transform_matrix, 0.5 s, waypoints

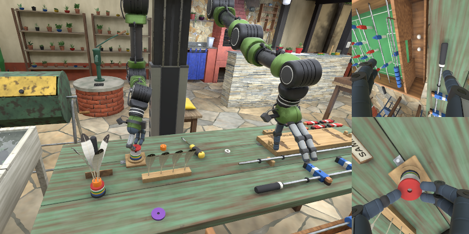R 466 -259 71, 0 0 -100, -89 45 0, 32, tips 0 -25 129, 12 25 130, -12 24 130. L 803 189 237, 41 10 -91, -91 13 -40, 126, tips 0 75 145, 12 -74 147, -12 -74 147. Base. Camera 1215 -296 571, -87 24 -42, 24 97 6
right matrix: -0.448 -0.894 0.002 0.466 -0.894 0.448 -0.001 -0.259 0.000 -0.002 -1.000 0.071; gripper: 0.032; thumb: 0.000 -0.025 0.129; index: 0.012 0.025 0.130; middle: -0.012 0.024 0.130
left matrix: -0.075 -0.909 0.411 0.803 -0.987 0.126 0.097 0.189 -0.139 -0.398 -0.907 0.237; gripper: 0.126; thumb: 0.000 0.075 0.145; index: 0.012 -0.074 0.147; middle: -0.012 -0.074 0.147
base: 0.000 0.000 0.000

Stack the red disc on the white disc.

right matrix: -0.448 -0.894 0.002 0.466 -0.894 0.448 -0.001 -0.259 0.001 -0.002 -1.000 0.053; gripper: 0.017; thumb: 0.000 -0.018 0.126; index: 0.012 0.020 0.129; middle: -0.012 0.020 0.128
left matrix: -0.076 -0.909 0.411 0.803 -0.987 0.126 0.097 0.189 -0.140 -0.398 -0.907 0.237
